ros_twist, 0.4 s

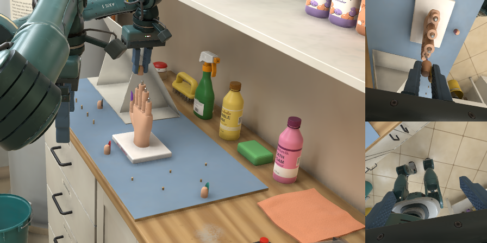R 252 -139 349, 0 0 -100, 0 -100 0, 110. L 411 417 245, -5 13 -99, -94 -35 0, 18. Base. Camera 318 -960 735, 14 89 -42, 99 -12 7

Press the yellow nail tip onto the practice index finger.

right_twist: {linear: {x: 0.000, y: 0.000, z: 0.000}, angular: {x: 0.00, y: 0.00, z: 0.00}}
right_gripper: {position: 0.110}
left_twist: {linear: {x: -0.006, y: 0.012, z: -0.075}, angular: {x: 0.02, y: -0.08, z: 0.01}}
left_gripper: {position: 0.000}
cmd_vel: {linear: {x: 0.000, y: 0.000}, angular: {z: 0.000}}
